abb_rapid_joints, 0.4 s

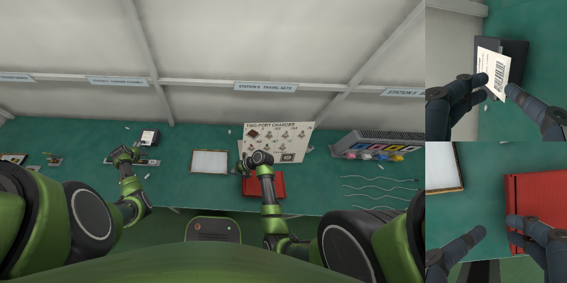R joints -3 -9 101 38 -89 94, 400 -141 136, 0 -3 -100, -1 -100 3, 24, tips 0 -20 144, 12 20 146, -12 20 146. L joints 37 11 66 12 -64 -41, 576 482 109, 84 -1 -54, -54 0 -84, 20, tips 0 19 146, 12 -18 147, -12 -18 147. Torso joints 804. Base. Camera 100 4 1013, 50 2 -86, 5 -100 0
T_ROB_R: MoveAbsJ [-2.8,-9.4,101.0,38.2,-89.0,93.9], vmax, fine, tool0;
T_ROB_R: g_MoveTo 23.6;
T_ROB_R: Set_thumb [0.0,-20.4,144.3];
T_ROB_R: Set_index [11.5,20.2,145.9];
T_ROB_R: Set_middle [-11.5,20.3,145.7];
T_ROB_L: MoveAbsJ [37.2,11.0,65.9,11.7,-63.6,-41.5], vmax, fine, tool0;
T_ROB_L: g_MoveTo 19.7;
T_ROB_L: Set_thumb [0.0,19.0,145.5];
T_ROB_L: Set_index [11.5,-17.7,146.7];
T_ROB_L: Set_middle [-11.5,-17.9,146.7];
Set_torso [804.0];
Set_base [0.0,0.0,0.0];

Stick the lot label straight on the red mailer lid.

T_ROB_R: MoveAbsJ [-2.8,-9.5,101.1,38.2,-89.0,93.9], vmax, fine, tool0;
T_ROB_R: g_MoveTo 24.5;
T_ROB_R: Set_thumb [0.0,-21.5,145.8];
T_ROB_R: Set_index [11.5,20.5,147.1];
T_ROB_R: Set_middle [-11.5,19.9,146.9];
T_ROB_L: MoveAbsJ [36.8,12.4,62.1,11.7,-61.3,-41.5], vmax, fine, tool0;
T_ROB_L: g_MoveTo 20.3;
T_ROB_L: Set_thumb [0.0,18.9,145.6];
T_ROB_L: Set_index [11.5,-18.5,147.0];
T_ROB_L: Set_middle [-11.5,-18.0,146.9];
